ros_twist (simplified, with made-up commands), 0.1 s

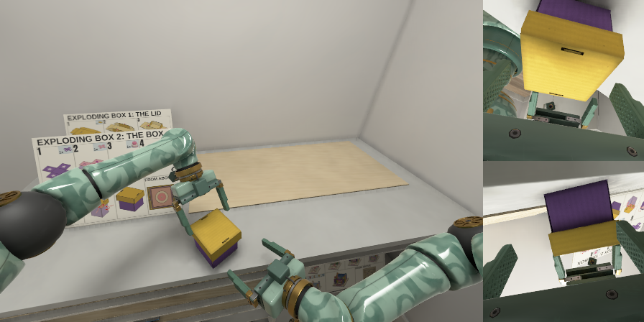R 418 -84 65, 81 50 -31, -53 85 -1, 110. L 524 12 115, -42 -25 -87, 53 -85 -1, 110. Base. Camera 179 -16 530, 81 -15 -56, -18 -98 0

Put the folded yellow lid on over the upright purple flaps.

right_twist: {linear: {x: 0.018, y: -0.122, z: 0.052}, angular: {x: -0.05, y: 0.12, z: 0.00}}
right_gripper: {position: 0.110}
left_twist: {linear: {x: -0.035, y: 0.162, z: 0.037}, angular: {x: 0.00, y: 0.00, z: 0.00}}
left_gripper: {position: 0.110}
cmd_vel: {linear: {x: 0.000, y: 0.000}, angular: {z: 0.00}}
